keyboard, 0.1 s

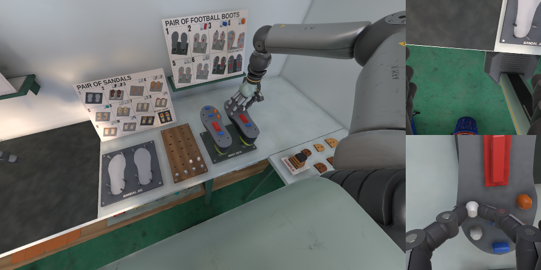R 206 510 556, -3 100 0, -94 -3 -35, 9, tips 0 -15 144, 23 81 143, 0 11 145, -23 83 143. L -539 328 146, 0 100 0, 93 0 36, 126, tips 0 76 145, 23 -74 147, 0 -74 147, -23 -74 147. Base. Head -21 53. Camera 661, 0 80 60, 100 0 0

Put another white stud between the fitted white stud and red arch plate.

R> f2 x9
